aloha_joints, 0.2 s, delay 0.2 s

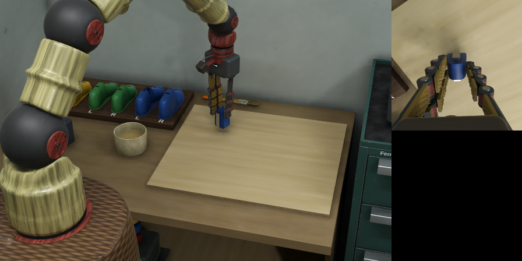R joints 17 40 24 68 1 48 10, 706 -206 869, 1 0 -100, -46 -89 -1, 30. Torso joints 228. Base. Camera -886 -600 1822, 81 24 -53, 27 -96 -2
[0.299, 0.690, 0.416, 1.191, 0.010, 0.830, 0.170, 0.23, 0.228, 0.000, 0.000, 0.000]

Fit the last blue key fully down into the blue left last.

[0.151, 0.669, 0.372, 1.166, 0.009, 0.932, 0.130, 0.00, 0.228, 0.000, 0.000, 0.000]
